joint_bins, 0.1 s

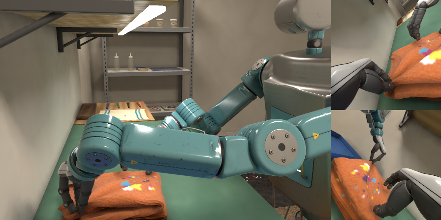R joints 52 15 -50 110 2 -74 43, 594 -19 82, 40 11 -91, 87 25 42, 60, tips 15 9 124, 21 84 125, 4 84 125. L joints 84 7 -22 31 57 -70 -51, 732 137 85, 8 -11 -99, -59 80 -13, 0, tips 17 -38 126, 23 -51 126, 3 -43 123. Torso joints 214. Base. Camera 643 661 414, -18 -95 -24, -98 18 0

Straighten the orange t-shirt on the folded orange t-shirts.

128 128 128 128 128 128 128 161 128 128 128 128 128 128 128 128 128 129 127 128 125 128 130 128 0 128 128 128 128 128 128 128 128 128 128 128 128 128
